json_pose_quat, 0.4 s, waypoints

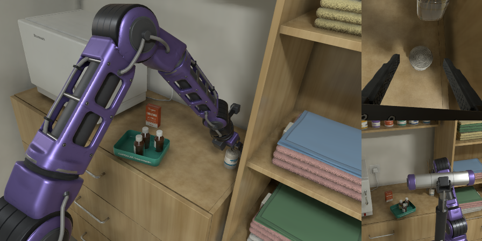R 648 -66 888, 56 -5 -83, -10 -100 -1, 77. Camera -92 -350 1480, 70 47 -53, 59 -80 7
{"arm": {"position": [0.648, -0.066, 0.888], "rotation": [0.012, 0.955, -0.048, 0.294], "gripper": 0.077}}

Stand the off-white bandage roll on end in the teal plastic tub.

{"arm": {"position": [0.658, -0.067, 0.873], "rotation": [0.011, 0.954, -0.048, 0.296]}}
